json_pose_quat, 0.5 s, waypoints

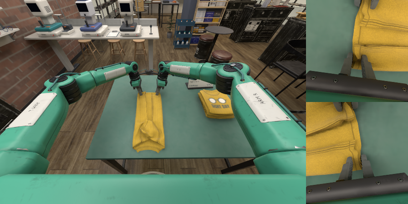R 719 -31 17, -14 24 -96, 99 1 -14, 21. L 717 91 17, -14 -24 -96, -99 1 14, 21. Base. Head 0 49. Camera 135 0 577, 66 0 -75, 0 -100 0
{"right": {"position": [0.719, -0.031, 0.017], "rotation": [0.134, -0.702, -0.699, -0.036], "gripper": 0.021}, "left": {"position": [0.717, 0.091, 0.017], "rotation": [0.133, 0.702, -0.699, 0.036], "gripper": 0.021}, "base": [0.000, 0.000, 0.000], "head": [0.001, 0.848]}

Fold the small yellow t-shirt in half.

{"right": {"position": [0.716, -0.030, 0.014], "gripper": 0.009}, "left": {"position": [0.713, 0.091, 0.015], "rotation": [0.134, 0.702, -0.699, 0.035], "gripper": 0.009}}
